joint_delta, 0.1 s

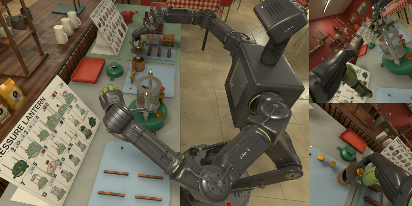R joints 94 66 -88 87 77 -62 24, 572 -405 152, 0 0 -100, 100 -1 0, 23, tips 15 27 124, 24 65 125, 6 66 125, -10 43 56, -22 42 51. L joints 78 49 -55 79 115 -69 -41, 564 187 244, 13 -35 -93, -36 85 -37, 96, tips 15 24 116, 21 -118 117, 4 -118 118, -12 -119 114, -28 -114 95. Torso joints 336. Base. Camera 411 702 808, 3 -71 -71, -99 -9 5

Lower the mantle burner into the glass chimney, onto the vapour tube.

R521492514502508465498485t501513496i499494498m500493498r500500500l501500501 Lt500500500i500500499m500500500r500500500l500499499 B500500500
